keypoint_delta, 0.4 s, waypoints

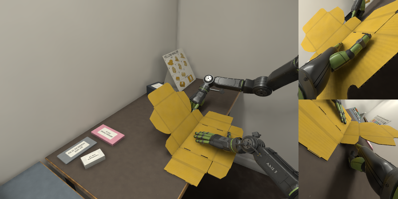R 263 609 964, -27 96 -3, -58 -19 -79, 0, tips 26 84 88, 27 143 98, 5 40 64, -10 37 59, -21 38 54. L 286 640 660, -21 95 25, 59 33 -73, 83, tips 114 -51 55, 26 -144 97, 4 -156 100, -20 -144 98, -40 -120 89. Base. Camera 1396, -2 46 89, 100 4 0

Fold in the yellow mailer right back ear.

R530492498536503530532510532t500499500i500502497m500500500r500499501l501500500 L497508500504497499513512486t493491506i503503503m501496494r506507506l501495493 B500500500
